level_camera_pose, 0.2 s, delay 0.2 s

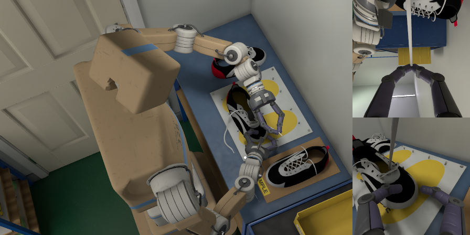R 149 1624 653, 30 45 84, 91 13 -40, 35, tips 0 -26 130, 0 25 131. L 176 1410 577, 39 30 -87, 91 0 41, 0, tips 0 7 146, 0 -4 147. Base. Camera 1660, -11 90 41, 99 12 0
R537906413530545584591513460035t500500500i500500500 L544852394539530413591500541000t500500500i500500500 B500500500

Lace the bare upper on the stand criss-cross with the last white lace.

R537907413531546583591512460036t500498502 L545851393539530413591500541000t500477487i500532479
